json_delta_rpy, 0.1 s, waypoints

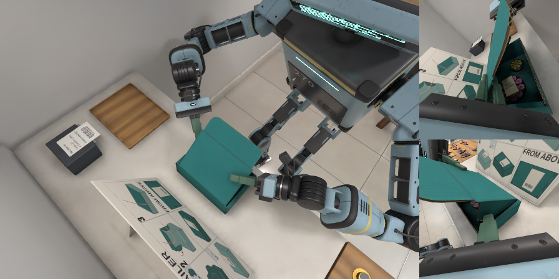R 543 -102 105, 28 74 -61, 94 -34 1, 0. L 547 81 125, 52 -79 -33, -62 -8 -78, 8. Base. Camera 800 224 811, -34 -36 -87, -79 61 6

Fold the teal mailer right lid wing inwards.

{"right": {"position": {"x": -1.0, "y": -0.3, "z": -3.4}, "rotation": {"roll": 0.1, "pitch": 0.0, "yaw": 0.0}}, "left": {"position": {"x": -1.8, "y": -0.9, "z": -3.2}, "rotation": {"roll": 0.0, "pitch": -1.5, "yaw": 0.0}, "grip": 0.05}, "base": {"forward": -0.2, "left": 0.1, "turn_left": 0.0}}
